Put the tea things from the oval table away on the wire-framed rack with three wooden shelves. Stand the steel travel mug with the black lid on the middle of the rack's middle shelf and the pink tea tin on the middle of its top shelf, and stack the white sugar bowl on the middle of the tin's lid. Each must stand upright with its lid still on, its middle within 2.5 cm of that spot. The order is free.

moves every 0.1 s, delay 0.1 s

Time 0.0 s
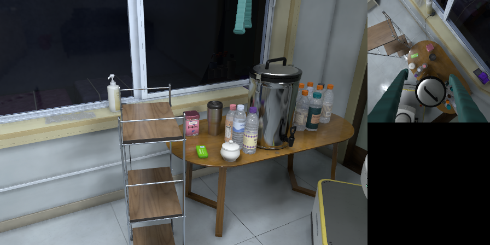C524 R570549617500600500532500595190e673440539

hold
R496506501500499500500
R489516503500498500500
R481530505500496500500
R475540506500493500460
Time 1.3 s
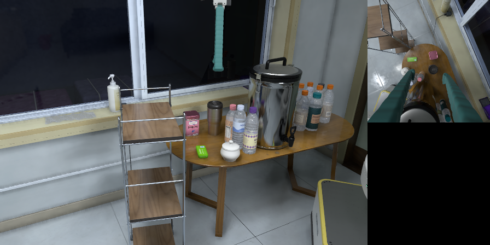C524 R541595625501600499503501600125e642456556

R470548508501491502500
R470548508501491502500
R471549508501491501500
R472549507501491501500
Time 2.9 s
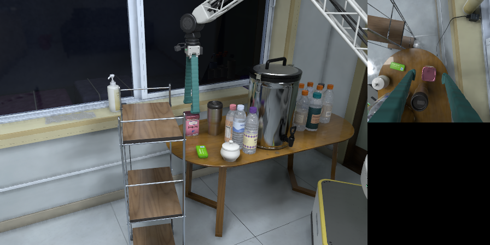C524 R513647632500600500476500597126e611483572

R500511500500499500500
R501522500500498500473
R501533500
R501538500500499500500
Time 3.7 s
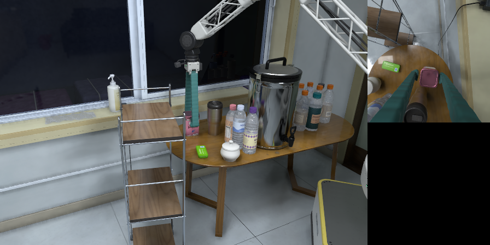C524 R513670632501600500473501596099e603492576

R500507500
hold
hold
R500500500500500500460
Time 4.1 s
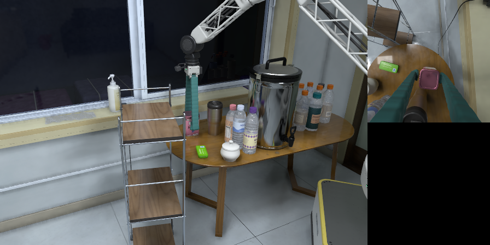C524 R513671632500600500473500596099e603492577

R500500500500500500460
R500500500500500500460
R500499500500500500460
R500500500500500500465
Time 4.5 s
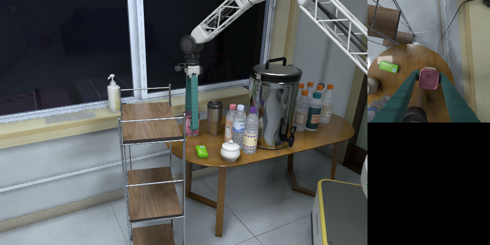C524 R513671632500600500473500596076e603492577

hold
hold
hold
R500498500
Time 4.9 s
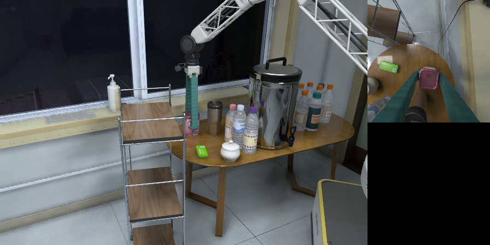C524 R513671632500600500473500596076e603492577

R500491500
R500482500
R500473500
R500470500
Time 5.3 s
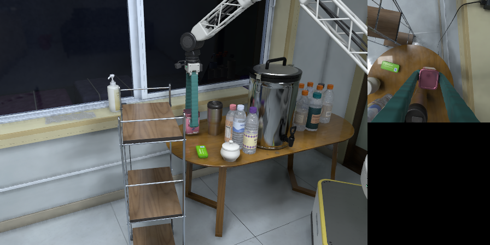C524 R513665632500600500473500596076e605489575

R500472500
R500479500
R500488500
hold
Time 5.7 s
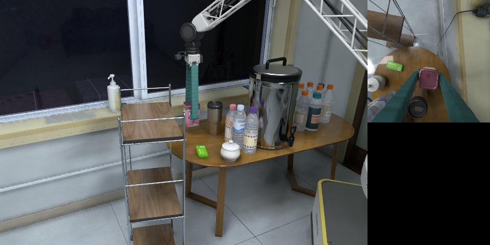C524 R513656632500600500473500596076e608486574

hold
hold
R500498498
R500492490
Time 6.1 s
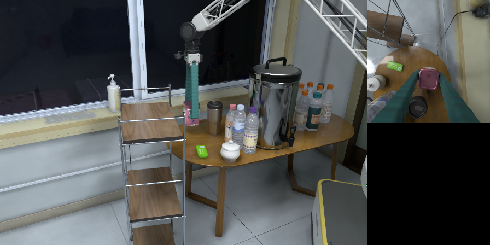C524 R513656632500600500474500596076e608486573

R501485481500499500500
R501477469
R500472461500498500500
R501467457500497500500
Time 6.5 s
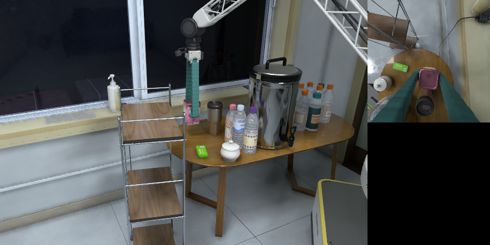C524 R513648620500600501472499596076e612478565

R502467457499497499500
R504467457498497499500
R503468456498496499500
R503467456498496500500
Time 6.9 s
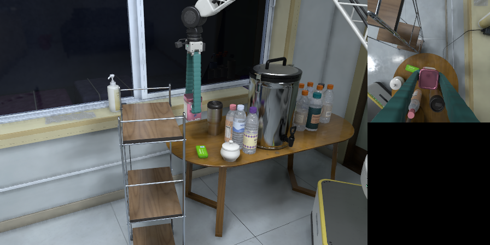C524 R515633599500600501466499594076e618469552

R502468456499496499500
R500468456499496499500
R499469456499496499500
R498469456498497500500
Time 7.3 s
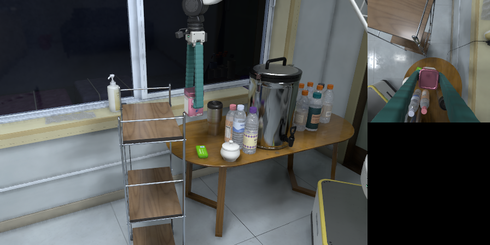C524 R515621583500600502462498592076e624461540

R498468455498497500500
R498468455498497500500
R497468455499496499500
R496469456499496500500
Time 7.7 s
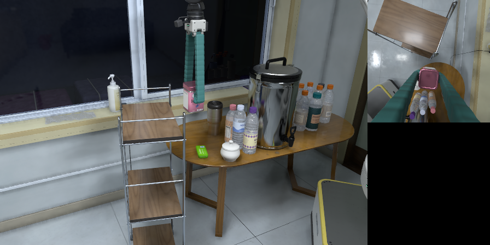C524 R514608564500600501457499590076e630456530

R494470456498496500500
R491470456498496500500
R486473456498495499500
R477478458499495500500
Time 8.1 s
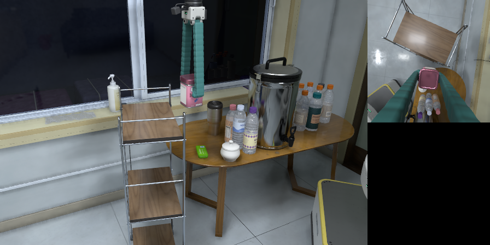C524 R510595545500600501451499587076e631454522

R469485460499495500500
R463492463498495500500
R458497467498495500500
R455501471499495501500
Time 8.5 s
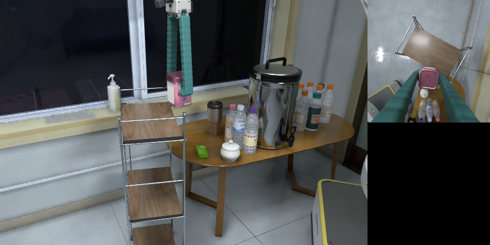C524 R495591529502600501445500584076e619461516

R454504473499495502500
R458505476499496502500
R464505480499497502500
R472507485499498501500
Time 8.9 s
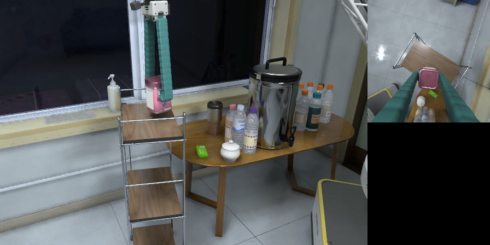C524 R477593519501600501440500580076e604472512

R480509490499498501500
R490513494
R497514498
R500511500
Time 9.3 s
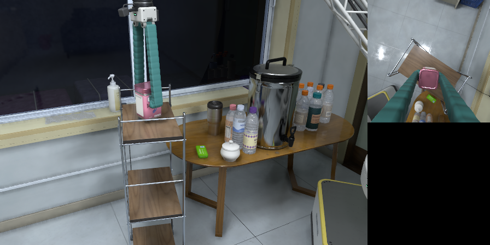C524 R472599516501600500439501579076e599476511

R500506500
R501502500
hold
hold
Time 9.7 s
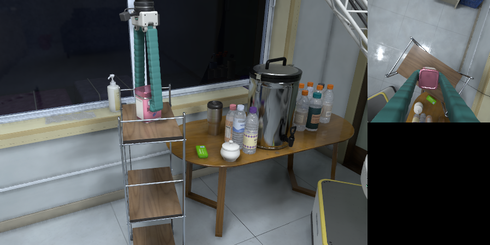C524 R472600516500600500439500579076e599476511

R500499500
hold
hold
hold
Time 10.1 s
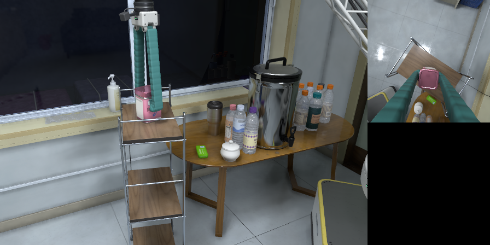C524 R472600516500600500439501579076e599476511

R500500500500500500529
hold
hold
hold
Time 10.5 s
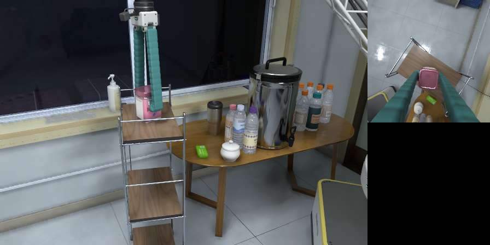C524 R472600516500600500439500579088e599476511

hold
hold
hold
hold
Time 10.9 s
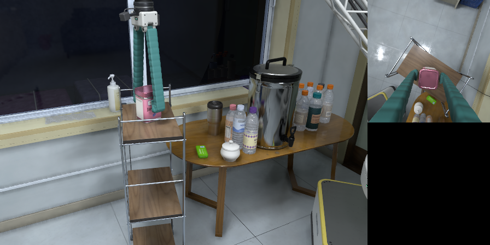C524 R472600516500600500439501579105e599476511

R500499500500500500525
R500491500
R501482500
R501476500
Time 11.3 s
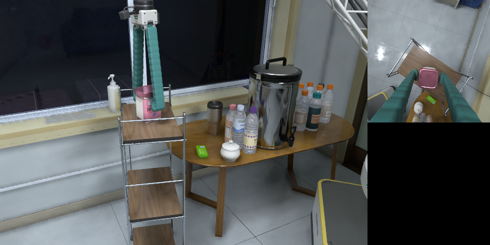C524 R472597516501600500439501579105e599476511

R501477501
R508487505
R517499510
R529509516500499500500
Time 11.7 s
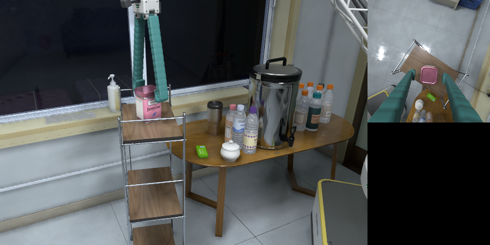C524 R475591518500600500439500579130e603473512

R538514521500498500500
R544516523500498500500
R547517522500497500500
R548518520501496500500
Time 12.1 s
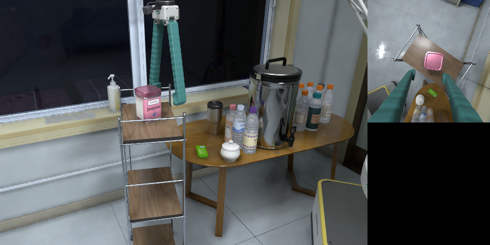C524 R496599528499600499436500576130e618462516

R548518519501496499500
R547522517501495499500
R545525517501495499500
R542528518501495498500
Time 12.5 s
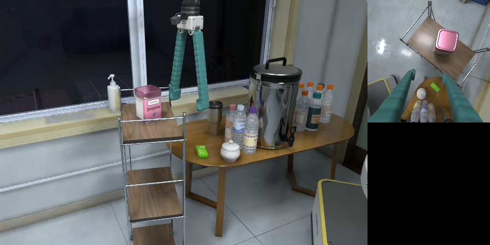C524 R515609535498600500430499572130e632453518

R539532520500495498500
R537533522500495499500
R537534523501495499500
R536534524501496499500
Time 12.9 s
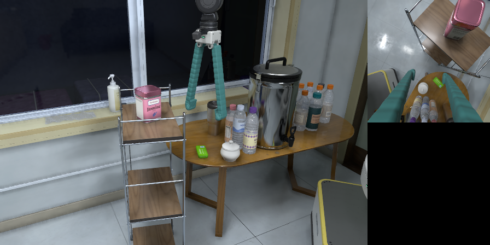C524 R529622544499600499426500567130e638450522

R535534524501496499500
R535534525501495499500
R534534525501494499500
R533534525501495499500
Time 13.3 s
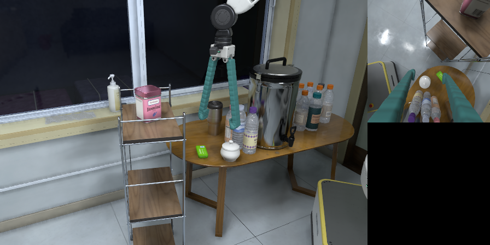C524 R545638555499600499420500561130e640450528

R531533524501497499500
R528530522501498499500
R523526518502498499500
R515521511
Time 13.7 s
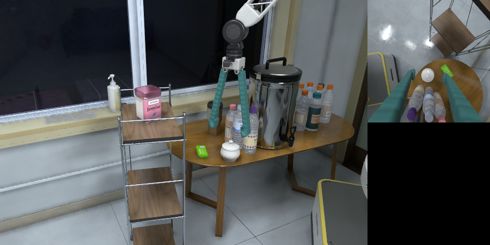C524 R555649563500600499419500558130e640451534

R508518506
R503511502
hold
R500500500500500500500
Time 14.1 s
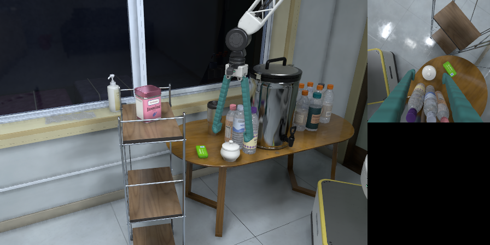C524 R558655565500600500418500558130e637453535

hold
hold
R500510499
R500522500500500500478
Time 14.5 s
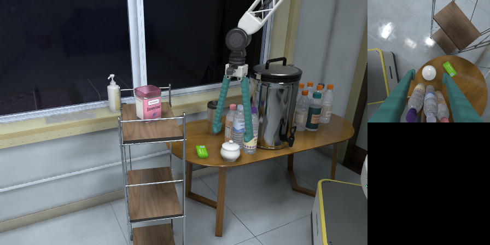C524 R558656565500600500418500558130e636453536

R500534500
R500539500
R500538500
R500533500
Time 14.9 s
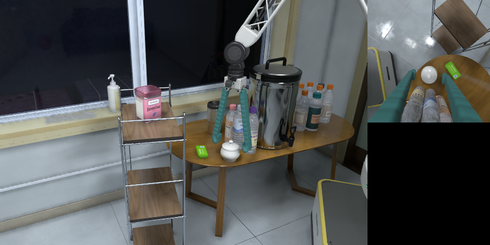C524 R557671565501600500418501558117e626460540

R500525500
R500518500
R500508500
R500503500
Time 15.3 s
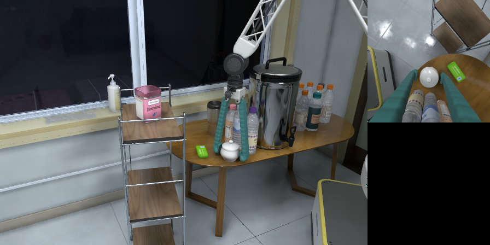C524 R558680565501600500418501558108e620464542

R500500500
R500500500500500500460
R500500500500500500460
R500500500500500500460
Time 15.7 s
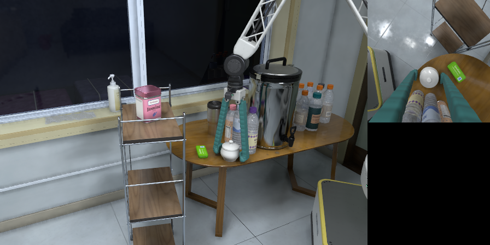C524 R558680565500600500418501558108e620464542

hold
hold
R500499500500500500460
R500499500500500500467
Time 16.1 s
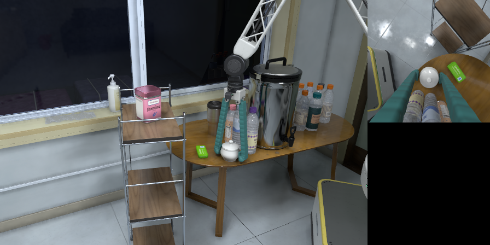C524 R558680565500600500418500558088e620464542

hold
hold
hold
R500498500
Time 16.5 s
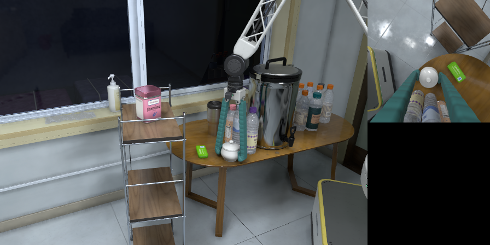C524 R558680565500600500418500558087e620464542

R500491500
R500483500
R500475500
R500471500
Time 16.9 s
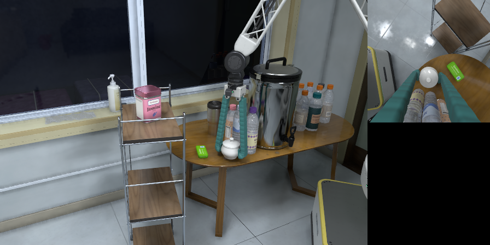C524 R558672565500600500418500558087e624461540

R500471500
R500478500500500500500
R500488500
R500496500
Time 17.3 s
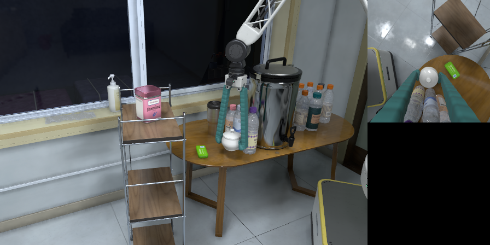C524 R557665565500600500418500558087e631457538

hold
hold
R494490497
R488479493
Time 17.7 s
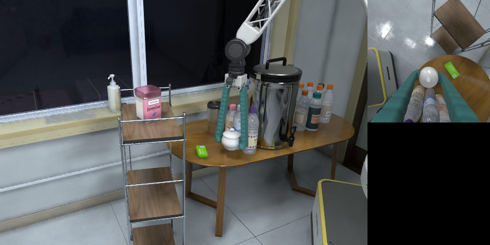C524 R557664564500600500418500558087e631456537

R481468489500499500500
R476462486
R474456485500498500500
R474455485
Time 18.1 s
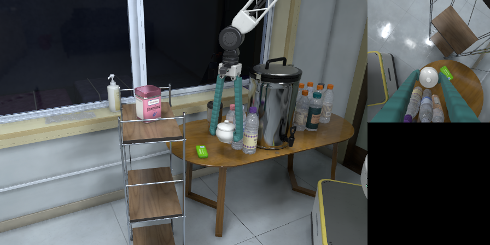C524 R546646558501600501417500556087e635453531

R473454485499498501500
R473456484
R472457484499498500500
R471457484499498500500
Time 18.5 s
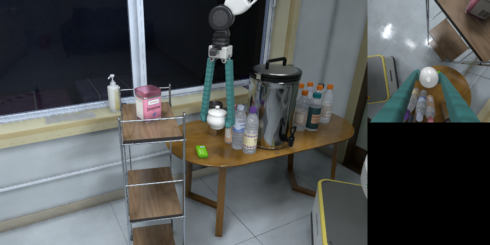C524 R534627551501600501416500554087e638451526

R472456484499498500500
R473456484
R473455485499499501500
R474455486499498501500
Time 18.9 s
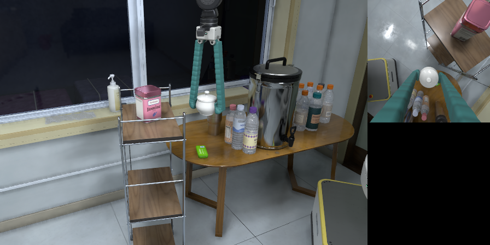C524 R524611546501600500415500553087e638450522

R475454485
R475454485500498501500
R475454485
R474456485499499500500
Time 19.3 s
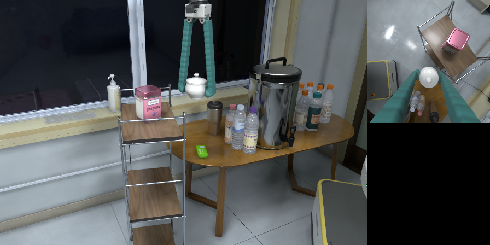C524 R514591539500600501414500550087e636451519

R470460483499498500500
R466464481
R462471478500499500500
R458478477500498501500
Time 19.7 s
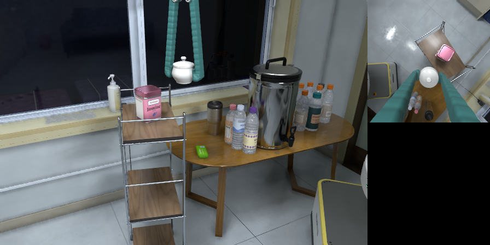C524 R498574530501600501412500548087e626456516

R455487476
R454493476499499501500
R457500478
R463504480499499501500
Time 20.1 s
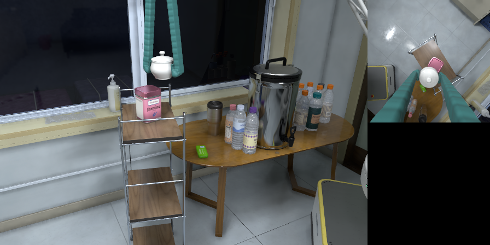C524 R481572521501600501412501547087e608468513

R472506485
R480509489
R490512494
R497515498
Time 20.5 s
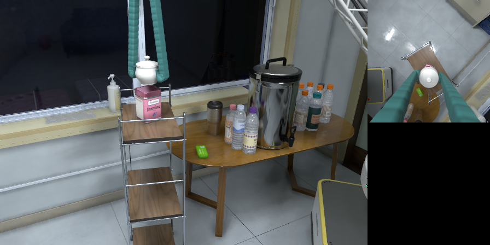C524 R472576516501600500411500546087e600475511

R500511500
R501507500
hold
hold
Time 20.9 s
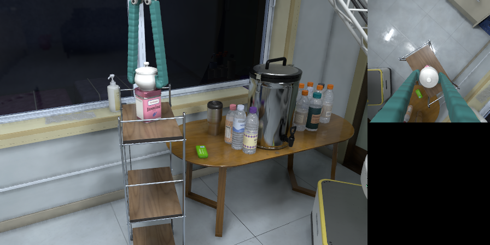C524 R472580516500600500411500546087e601474511

R500501500500500500529
hold
hold
hold
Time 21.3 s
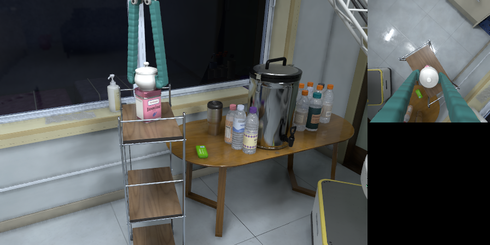C524 R472580516500600500411500546094e600475511

hold
hold
hold
hold
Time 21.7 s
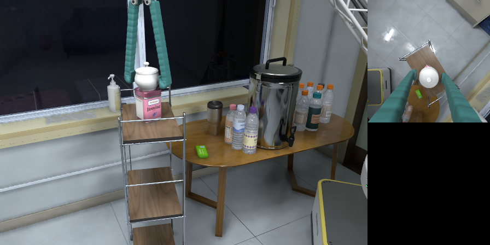C524 R472580516500600500411500546116e601475511

R500498500500500500509
R500489500
R500478501
R501474501
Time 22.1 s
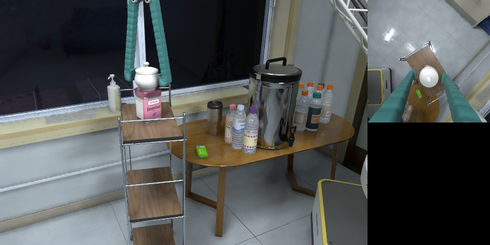C524 R472575516500600500411500546117e601475511

R502478503
R505490513499499499500
R509501525497499499500
R514509537496500500500
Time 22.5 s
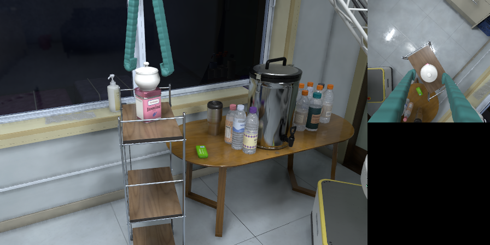C524 R475571523500600497411501546125e602474514

R519512544495501501500
R524514547494500502500
R526514548495500503500
R527514547495500504500
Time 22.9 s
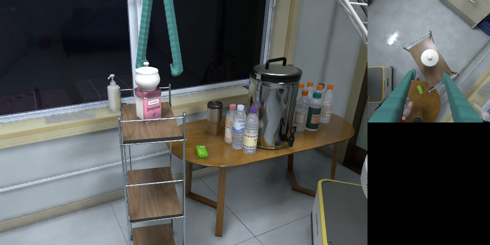C524 R485577543497599489411502546125e612467527

R528515546495501505500
R528516546495501505500
R527517545495500505500
R526519545494500504500
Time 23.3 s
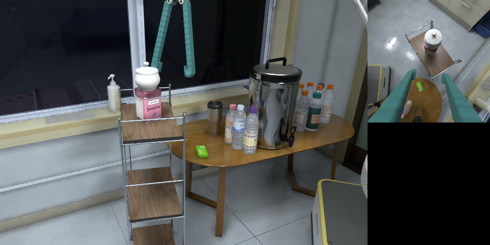C524 R496585562489597480411500546125e625460538

R525521546494500504500
R524522545493499503500
R525522544493499503500
R526524544493500502500
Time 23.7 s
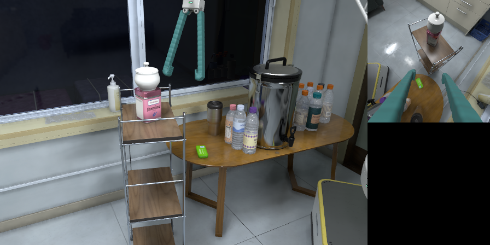C524 R505593579485594470411500545125e631460552

R526523543493500503500
R527525543492499503500
R528523542492499503500
R528525541492500503500
